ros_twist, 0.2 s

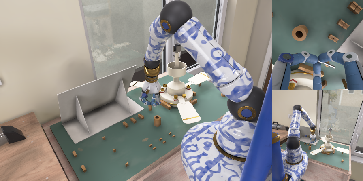R 513 14 113, 6 0 -100, 100 0 6, 4, tips 0 -8 131, 11 5 133, -10 4 133. Base. Camera -172 553 733, 71 -47 -52, -59 -81 -8

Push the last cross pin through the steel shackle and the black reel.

twist: {linear: {x: -0.040, y: -0.154, z: 0.166}, angular: {x: 0.01, y: -0.02, z: 0.05}}
gripper: {position: 0.000}
thumb: {thumb_x: 0.000, thumb_y: 0.000, thumb_z: 0.000}
index: {index_x: 0.000, index_y: 0.000, index_z: 0.000}
middle: {middle_x: 0.000, middle_y: 0.000, middle_z: 0.000}
cmd_vel: {linear: {x: 0.000, y: 0.000}, angular: {z: 0.00}}
